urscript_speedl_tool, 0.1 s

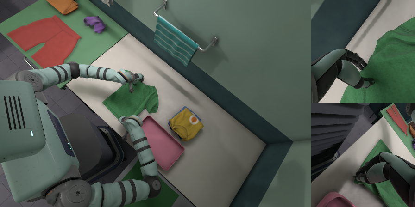R -81 1012 186, 15 98 -14, -72 21 67, 0, tips 12 34 105, 18 40 105, 3 40 106. L -17 1010 468, 0 100 0, -76 0 -65, 34, tips 13 -16 104, 18 -62 105, 3 -63 106. Base. Camera 1037, 9 95 31, 100 -10 0

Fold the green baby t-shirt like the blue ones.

speedl(in_tool([0.000, 0.000, 0.000, 0.00, 0.00, 0.00]), a=5) # right
rq_move(255) # right
set_thumb([0.000, 0.000, 0.000]) # right
set_index([0.000, 0.000, 0.000]) # right
set_middle([0.000, 0.000, 0.000]) # right
speedl(in_tool([0.005, 0.006, 0.042, -0.01, -0.01, -0.06]), a=5) # left
rq_move(147) # left
set_thumb([0.000, 0.000, 0.000]) # left
set_index([0.000, 0.000, 0.000]) # left
set_middle([0.000, 0.000, 0.000]) # left
set_base([0.000, 0.000, 0.00])
